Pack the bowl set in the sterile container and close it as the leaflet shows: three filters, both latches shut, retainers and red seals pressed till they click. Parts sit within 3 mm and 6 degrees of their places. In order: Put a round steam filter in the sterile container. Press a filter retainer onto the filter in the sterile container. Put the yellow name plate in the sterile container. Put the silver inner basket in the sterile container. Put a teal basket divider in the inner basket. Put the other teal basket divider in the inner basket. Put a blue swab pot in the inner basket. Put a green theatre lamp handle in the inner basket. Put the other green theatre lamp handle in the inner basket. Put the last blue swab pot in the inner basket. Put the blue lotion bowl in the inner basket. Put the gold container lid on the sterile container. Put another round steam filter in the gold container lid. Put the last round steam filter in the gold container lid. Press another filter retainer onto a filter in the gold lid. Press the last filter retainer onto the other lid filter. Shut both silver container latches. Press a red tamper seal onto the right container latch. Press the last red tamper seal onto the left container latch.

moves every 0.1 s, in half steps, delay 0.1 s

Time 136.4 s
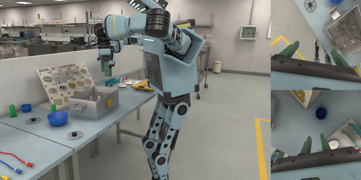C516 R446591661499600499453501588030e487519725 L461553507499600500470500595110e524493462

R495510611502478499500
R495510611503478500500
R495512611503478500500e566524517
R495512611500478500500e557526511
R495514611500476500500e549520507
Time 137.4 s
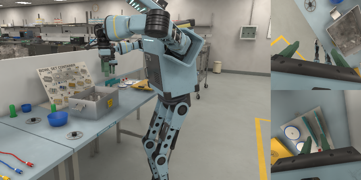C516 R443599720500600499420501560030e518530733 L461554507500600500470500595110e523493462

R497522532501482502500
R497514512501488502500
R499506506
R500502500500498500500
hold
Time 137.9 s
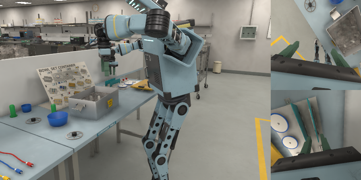C516 R442603730499600500412500547030e517529733 L461553507499600500470500595110e524493462

hold
R500500500
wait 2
R488514479
R476528460
R476546460503498500500e452478494
R486560475e452478494
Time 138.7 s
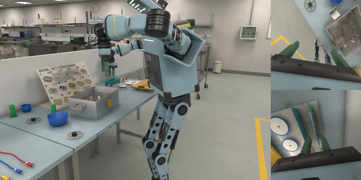C516 R440606726499600500412500547030e513528733 L461553507499600500470500595110e524493462

R494556489e459484494
R500544497e473490495
R499520498498500501500e488494497
hold
hold
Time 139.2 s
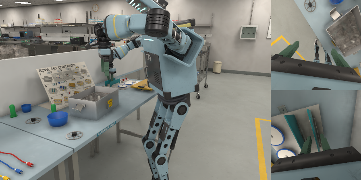C516 R438618722499600500411499546030e504524731 L461553507499600500470500595110e524492463

hold
R500500500500500500470
hold
hold
hold
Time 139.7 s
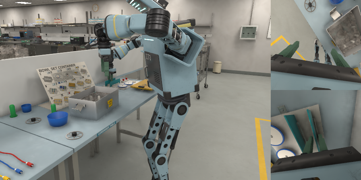C516 R438618722499600500411499546012e504524731 L461553507499600500470500595110e524492463

hold
hold
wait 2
R500478500
R500452497500502500500
R500434484500512500500
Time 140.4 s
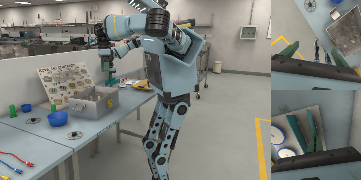C516 R438615722499600500411499546003e505524731 L461553507499600500470500595110e524492463

R499430463500524500500
R498436436500530500500
R497444416500530500500
R496454404500528500500
R497462398499526498500
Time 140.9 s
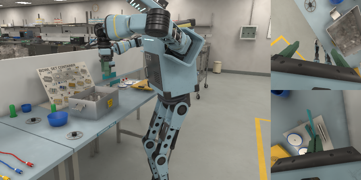C516 R438597704499600501426498567003e508523732 L461553507499600500470500595110e524492463

R497468396499524498500
R496472394500524500500
R497476393500524500500
R497478393497522500500
R497480393497522500500
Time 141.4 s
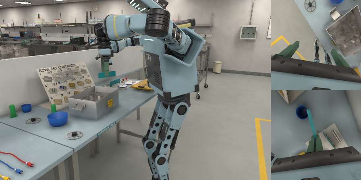C516 R437591679499600501441499580003e496521729 L461553507499600500470500595110e524492463

R496482391500522500500e425484462
R496484391500522500500e419478452
R496484391498522501500
R498486390498522501500
R498486390500520500500
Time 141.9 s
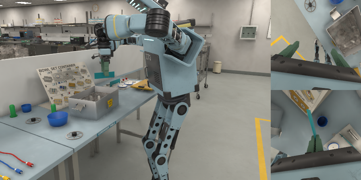C516 R436586650499600500458500591003e476517717 L461553507499600500470500595110e524492463

R497488393499520498500e426482421
R496490391497522500500
R498490390498522501500
R498492390500520500500
R496492391500520500500e448490404
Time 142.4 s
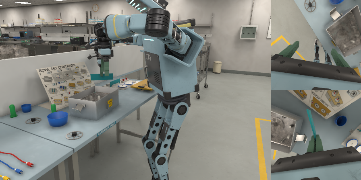C516 R436583621500600500476500597003e457513696 L461553507499600500470500595110e524492463

R498494390498522501500e456490402
R497496393498522501500e464494402
R498496390498522501500e471498398
R498500390500524500500e477502396
R498498390498524501500e486502394
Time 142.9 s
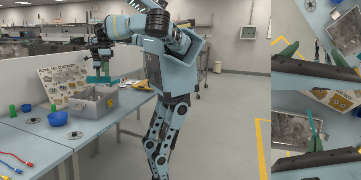C516 R435582591500600500497500600003e445512669 L461553507499600500470500595110e524493462

R497504393498526501500e493506397
R496506394498528501500e500510396
R498512400500530500500e505514399
R498514410498532501500e511516410
R498516438498526501500e510514441
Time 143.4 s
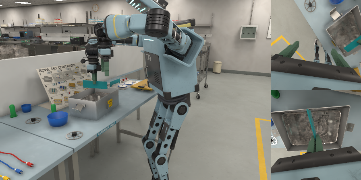C516 R435584563500600500523500597003e444514640 L461554507499600500470500595110e524492463

R497512470498518501500
R498512491500510500500
R499504498498506501500
hold
R500500500500500500500
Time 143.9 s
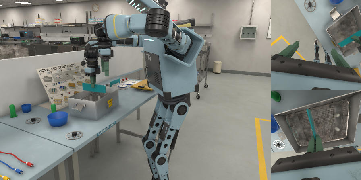C516 R434586557499600499536501593003e446516631 L461553507499600500470500595110e524492463

hold
hold
hold
R500522503494500502500
R500546503488500504500
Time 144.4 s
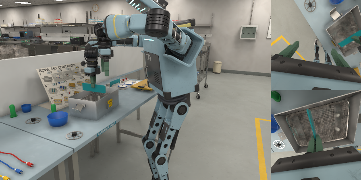C516 R434587556499600499535501594003e446516631 L461553507499600500470500595110e524492463

R501560504482500506500
R500556503478500507500
R501546504479500509500
R501534504483500508500e497516528
R501522502e498508514
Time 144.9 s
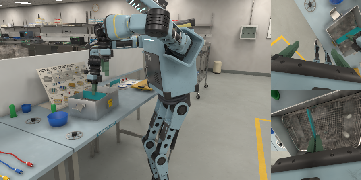C516 R434601558492598481534520592003e444525641 L461553507499600500470500595110e524492463

R500516500497500500500e500506503
R501510502
R501508504
R502508506
R502508506504500499500
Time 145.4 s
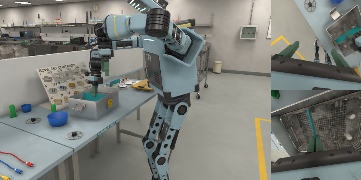C516 R434603558493597479534522591003e444525642 L461553507499600500470500595110e524492462

R500510503513500497500
R496504495522500493500
R495500491525500490500
R497500490525500490500
R499500493
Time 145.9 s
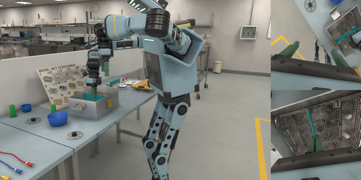C516 R434604557498600495535505593003e445526634 L461553507499600500470500595110e524493462

R500500497504500499500
hold
hold
R500508497
R499518496500498500500
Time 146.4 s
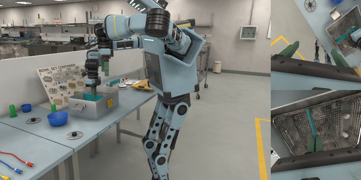C516 R434604557499600499535501594003e446526630 L461553507499600500470500595110e524492462

R500524497
R500524500
R500522500
R500518500
R500512500
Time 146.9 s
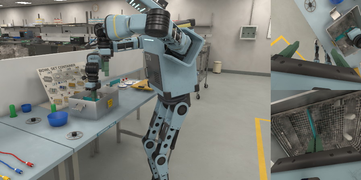C516 R434610556499600500535501594003e447530628 L461553507499600500470500595110e524493462

R500508500
R500506500
hold
R500504500
hold
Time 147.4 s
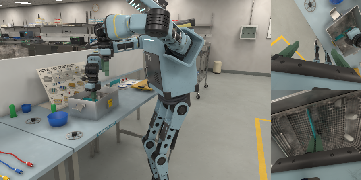C516 R434611556500600499535501594003e447531628 L461553507499600500470500595110e524492462

R500504500501500502517
hold
hold
hold
hold
hold
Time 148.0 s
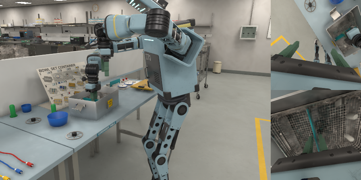C516 R434612556500600500535501594020e447531628 L461553507499600500470500595110e524493462

R500476500
R500452500e493466508
R498430501e493454511
R501424504500498500500e494454515
R503430520499486498500e492458532
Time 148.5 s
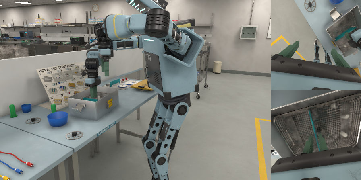C516 R434601557499600499534501594020e446526629 L461553507499600500470500595110e524493462

R506450546502474499510
R508466575500468500500
R511476598500468500500
R513484607500470500500e496480605
R513488607502474499500e505482603
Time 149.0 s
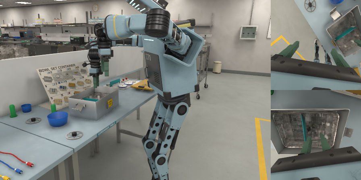C516 R436590574499600499511501599030e443517646 L461553507499600500470500595110e524493462

R513492607502476499500e510486604
R514496609502476499500e519490605
R514500609502478499500e526496604
R511498608502478499500e533496604
R514502609502478499500e539500602
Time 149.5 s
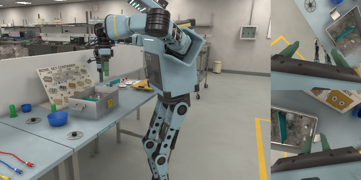C516 R439588603499600499488501599030e447513675 L461553507499600500470500595110e524492463

R514502609502480499500e547502603
R514500609502480499500e558504600
R513502607502480499500e564506595
R513504607500480500500
R513506607500480500500
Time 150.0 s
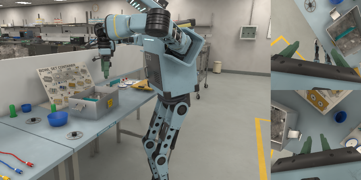C516 R443588632500600499469501595030e461514702 L461553507499600500470500595110e524492463

R511504608502480499500
R514506609502480499500
R514508609503478500500
R514508609503478500500
R513508607502480499500
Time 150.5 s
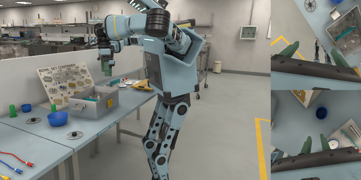C516 R446590661499600499451500587030e485519723 L461553507499600500470500595110e524492463

R513510607500480500500
R513510607500478500500e592520530
R514512609500478500500e586524519
R513514607502476499500e581518516
R513516604503476500500e567514508
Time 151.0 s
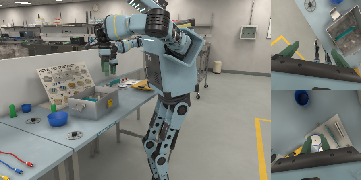C516 R450593690499600499435500576030e511525733 L461554507499600500470500595110e524493462

R514518606503474500500e562510505
R513522604500472500500e552508502
R512526600500470500500e541506501
R509530589500470500500e528502501
R507528561502474499500
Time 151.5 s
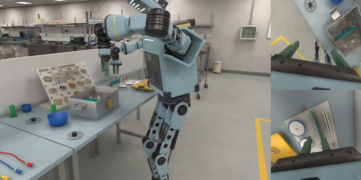C516 R453599717499600499418500557030e526528734 L461553507499600500470500595110e524493462

R503522530503480500500
R500512510501488502500
R502506503
R500504500
R500502500
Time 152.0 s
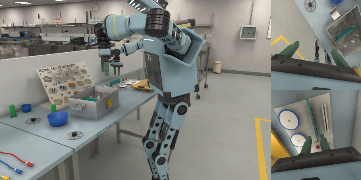C516 R454603724499600500412499547030e528527734 L461553507499600500470500595110e524492463

hold
hold
hold
R490514477
R480530458
R478548459500498500500
